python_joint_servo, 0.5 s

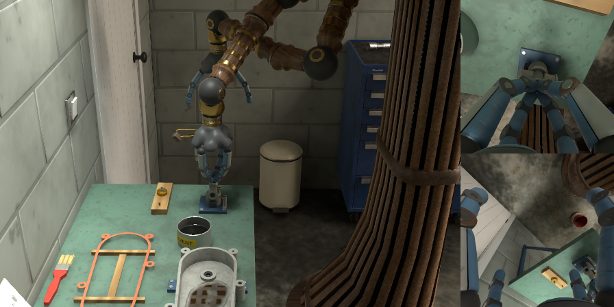R joints -68 46 97 116 -47 -103 -135, 549 -232 227, 0 0 -100, 0 100 0, 195, tips 0 -110 179, 109 0 179, 0 109 179, -109 0 179. L joints -58 77 128 99 -68 -56 91, 576 134 112, 0 0 -100, 80 -60 0, 5, tips 0 12 178, 12 0 179, 0 -13 178, -12 0 179. Torso joints 644. Camera 579 1753 995, -3 -89 -45, -100 4 0
right.servo_j([-1.191, 0.795, 1.692, 2.023, -0.815, -1.800, -2.360])
right.gripper.move(0.195)
right.move_thumb(0.000, -0.110, 0.179)
right.move_index(0.109, 0.000, 0.179)
right.move_middle(0.000, 0.109, 0.179)
right.move_ring(-0.109, 0.000, 0.179)
left.servo_j([-1.017, 1.345, 2.227, 1.732, -1.179, -0.983, 1.591])
left.gripper.move(0.005)
left.move_thumb(0.000, 0.012, 0.178)
left.move_index(0.012, 0.000, 0.179)
left.move_middle(0.000, -0.013, 0.178)
left.move_ring(-0.012, 0.000, 0.179)
torso.move(0.644)

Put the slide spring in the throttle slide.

left.servo_j([-1.023, 1.364, 2.214, 1.755, -1.192, -0.997, 1.590])
left.gripper.move(0.012)
left.move_thumb(0.000, 0.017, 0.178)
left.move_index(0.017, 0.000, 0.178)
left.move_middle(0.000, -0.017, 0.178)
left.move_ring(-0.017, 0.000, 0.178)
